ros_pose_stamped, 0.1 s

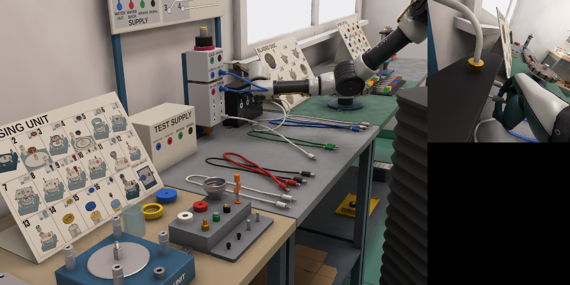R 384 -683 77, 7 -39 -92, -71 -67 23, 1, tips 16 35 106, 18 58 109, 7 45 62, -10 43 56, -22 42 51. Base. Camera 905 1006 548, -18 -92 -34, -98 20 -4
pose: {position: {x: 0.3843, y: -0.6829, z: 0.0772}, orientation: {x: 0.906, y: -0.371, z: 0.109, w: 0.170}}
gripper: {position: 0.0014}
thumb: {thumb_x: 0.0165, thumb_y: 0.0352, thumb_z: 0.1063}
index: {index_x: 0.0182, index_y: 0.0578, index_z: 0.1088}
middle: {middle_x: 0.0066, middle_y: 0.0453, middle_z: 0.0624}
ring: {ring_x: -0.0100, ring_y: 0.0432, ring_z: 0.0556}
little: {little_x: -0.0220, little_y: 0.0420, little_z: 0.0509}
base: {forward: 0.0000, left: 0.0000, turn_left: 0.000}

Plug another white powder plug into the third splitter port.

pose: {position: {x: 0.3829, y: -0.6860, z: 0.0778}, orientation: {x: 0.907, y: -0.370, z: 0.109, w: 0.170}}
gripper: {position: 0.0000}
thumb: {thumb_x: 0.0209, thumb_y: 0.0580, thumb_z: 0.0911}
index: {index_x: 0.0243, index_y: 0.0341, index_z: 0.0913}
ring: {ring_x: -0.0101, ring_y: 0.0435, ring_z: 0.0554}
little: {little_x: -0.0216, little_y: 0.0420, little_z: 0.0508}
base: {forward: -0.0002, left: 0.0000, turn_left: 0.000}
